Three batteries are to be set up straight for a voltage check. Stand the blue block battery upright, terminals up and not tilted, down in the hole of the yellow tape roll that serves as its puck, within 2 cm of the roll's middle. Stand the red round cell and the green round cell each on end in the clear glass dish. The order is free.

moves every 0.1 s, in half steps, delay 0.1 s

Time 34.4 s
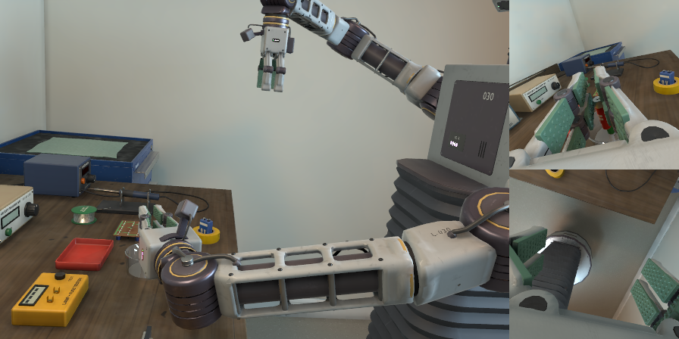C514 R509513520501600501491499600112e572470598 L460572423455500589589500545013e584545377

L503506501
L504506503
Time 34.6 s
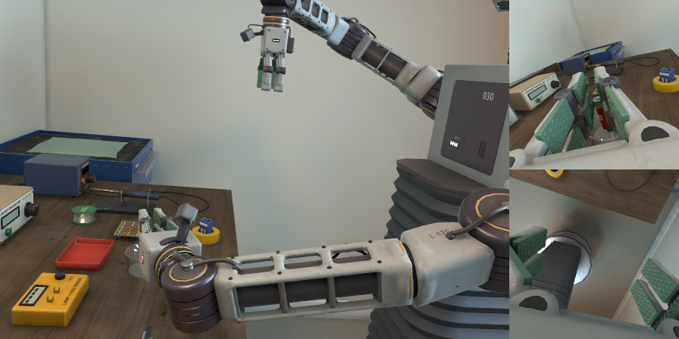C514 R510513520501600501491499600112e572470598 L460574423455500589589500545013e583546378

L504508500
L504506500
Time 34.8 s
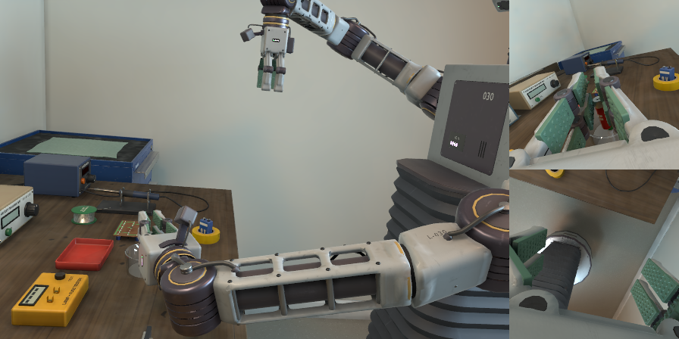C514 R510513520501600501491499600112e572470598 L460575423455500589589500545013e583546378

L504506503
L504508503
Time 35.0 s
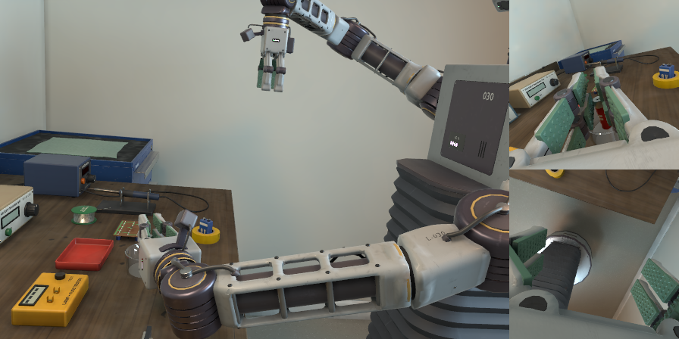C514 R510513520501600501491499600112e572470598 L460576423455500589589500545013e583547379

L503508501
L503506501
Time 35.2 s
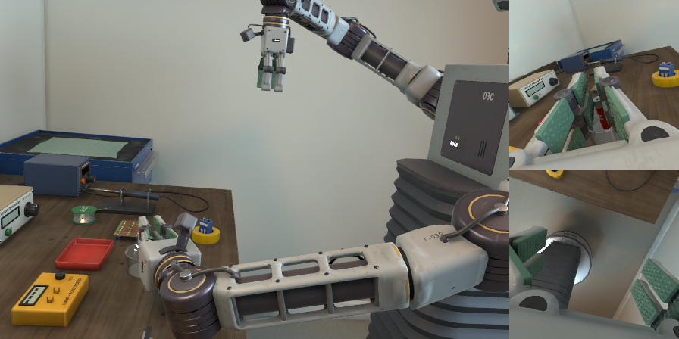C514 R510513520501600501491499600112e572470598 L460577423455500589589500545013e582547380

L504506503
L505508502
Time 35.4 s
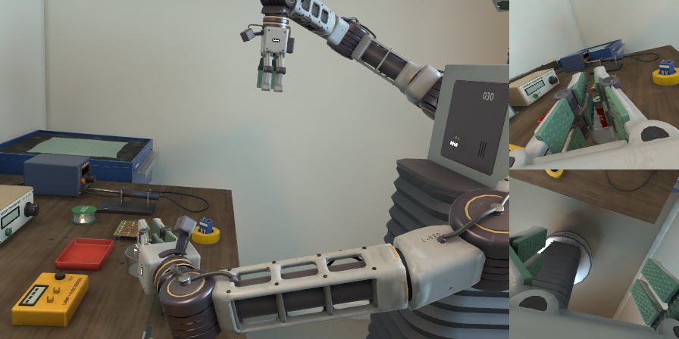C514 R509513520501600501491499600112e572470598 L460578423455500589589500545013e582547381

L505508502
L504508503
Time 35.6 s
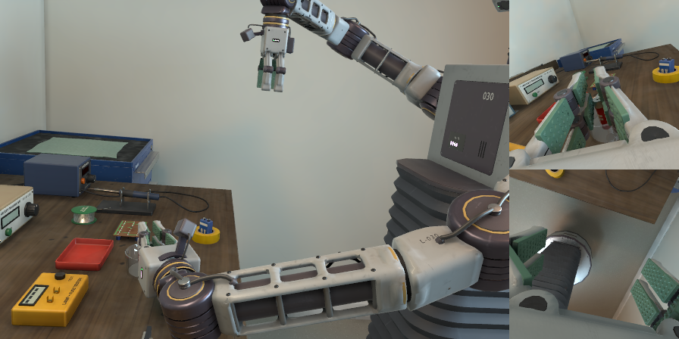C514 R510513520501600501491499600112e572470598 L460580423455500589589500545013e582548381

L503508501
L503506501
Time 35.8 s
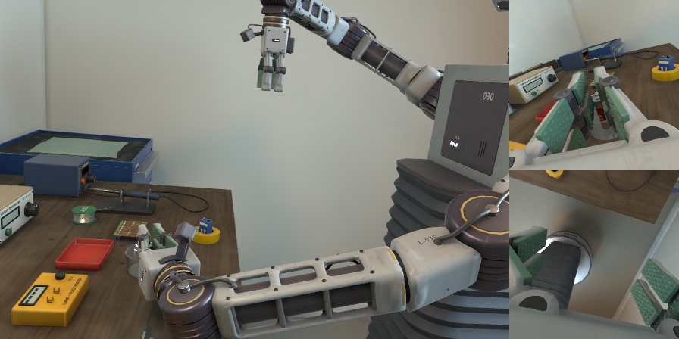C514 R510513520501600501491499600112e572470598 L460581423455500589589500545013e581548383

L504506503
L505496502
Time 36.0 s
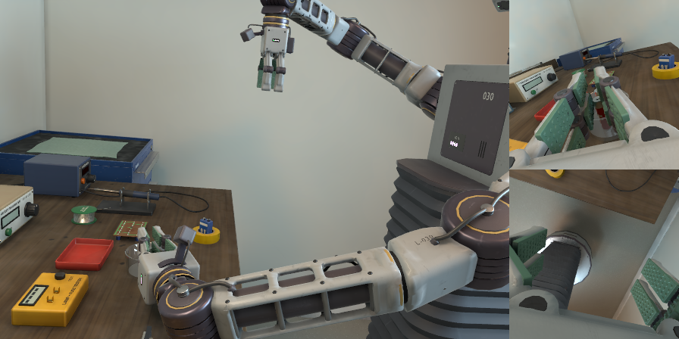C514 R510513520501600501491499600112e572470598 L460581423455499589589500545013e581548384

hold
hold
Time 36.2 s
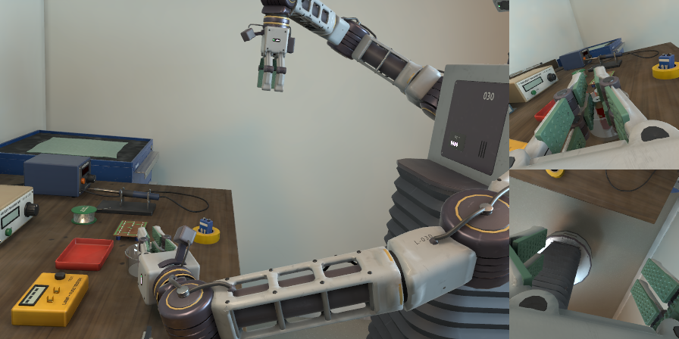C514 R510513520501600501491499600112e572470598 L460581423455500589589500545013e581548383

hold
hold
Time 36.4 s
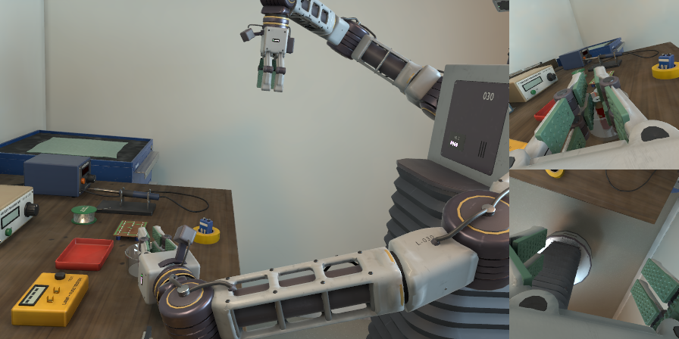C514 R510513520501600501491499600112e572470598 L460581423455500589589500545013e581548383

hold
L503496501500500500517
hold
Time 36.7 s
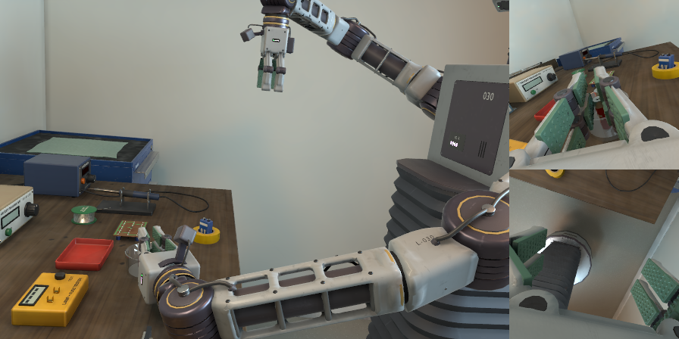C514 R510513520501600501491499600112e572470598 L460582423455500589589500545018e581548383

hold
hold
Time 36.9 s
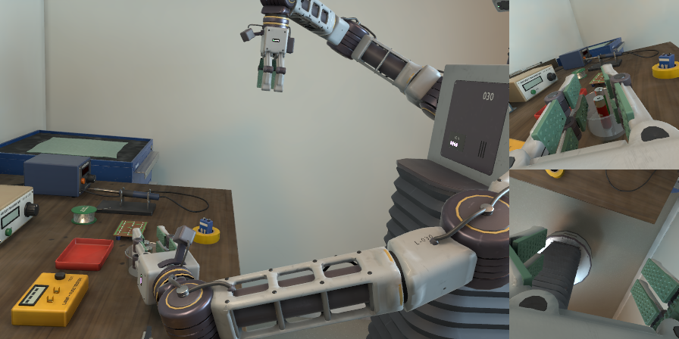C514 R509513520501600501491499600112e572470598 L460582423455500589589500545030e581548383

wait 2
L504492500
L509482496
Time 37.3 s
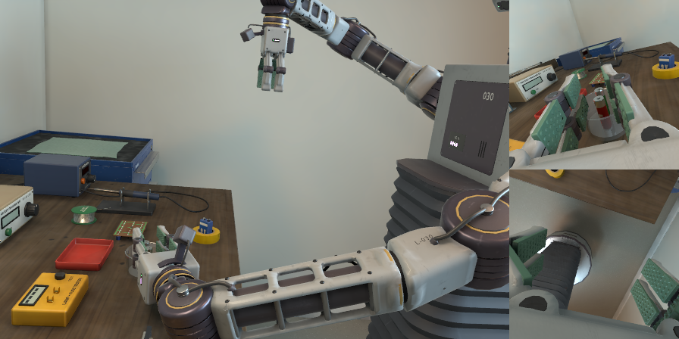C514 R510513520501600501491499600112e572470598 L460581423455500589589500545030e581548383

L512470487500500500530
L514456479
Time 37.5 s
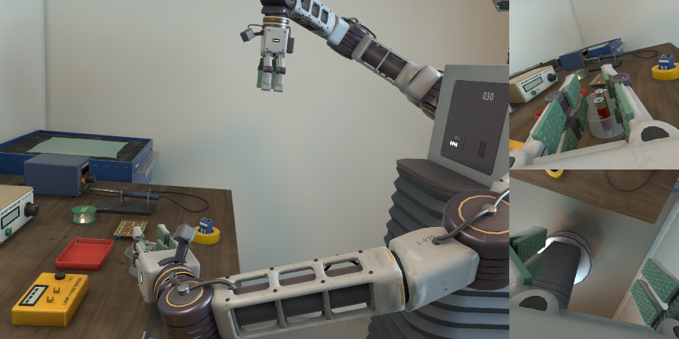C514 R509513520501600501491499600112e572470598 L461579422455500589589500545030e583548380

L519440470
L525424461
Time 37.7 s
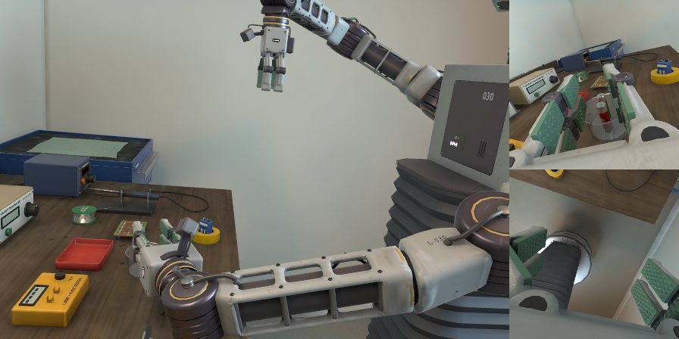C514 R510513520501600501491499600112e572470598 L462574420455500589589500545050e586546374

L527418455
L529428454
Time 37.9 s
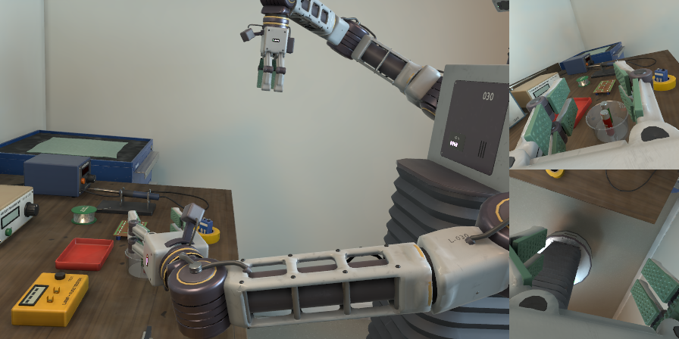C514 R510513520501600501491499600112e572470598 L464566415455500589589500545060e590543368

L527444455
L520466463
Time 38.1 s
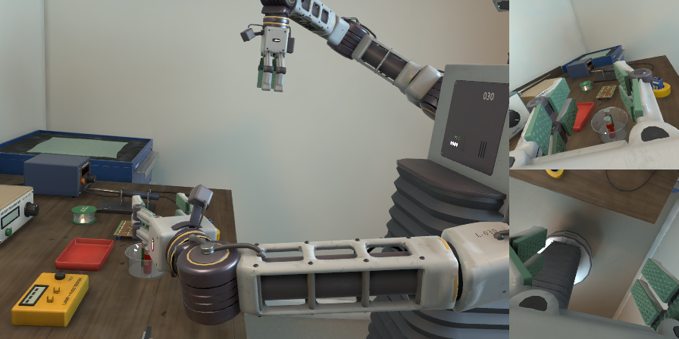C514 R510513520501600501491499600112e572470598 L467559410455500589589500545060e594540363

L513484476
L507492487
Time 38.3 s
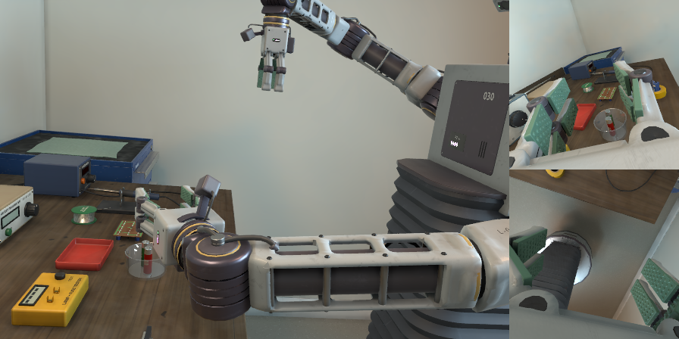C514 R510513520501600501491499600112e572470598 L469557406455500589589500545060e595540362

L504494498
hold
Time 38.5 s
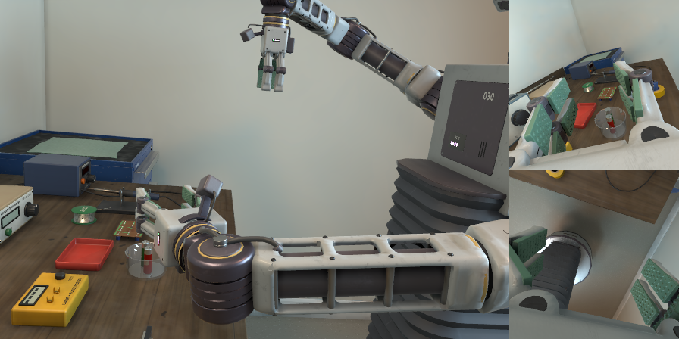C514 R509513520501600501491499600112e572470598 L469556405455500589589500545060e595539362

hold
hold
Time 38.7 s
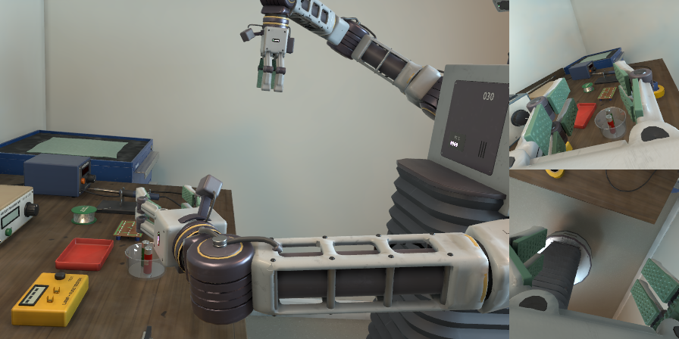C514 R509513520501600501491499600112e572470598 L469556405455500589589500545060e595539362

hold
hold
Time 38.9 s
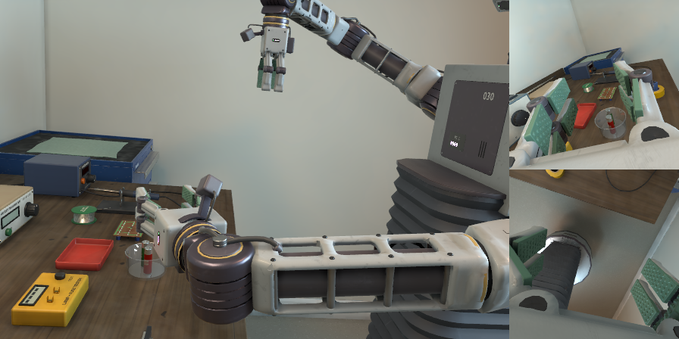C514 R510513520501600501491499600112e572470598 L469556405455500589589500545060e595539362

hold
hold
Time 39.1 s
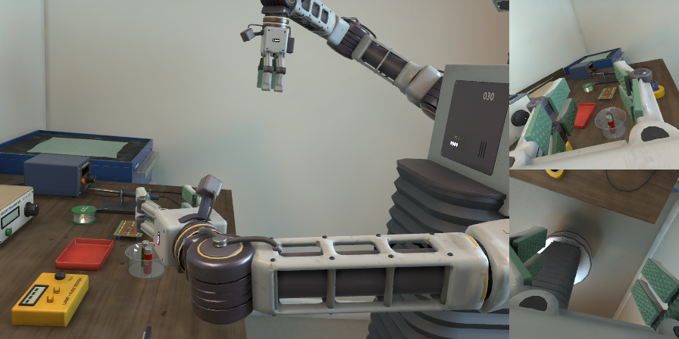C514 R510513520501600501491499600112e572470598 L469556405455500589589500545060e595539362

hold
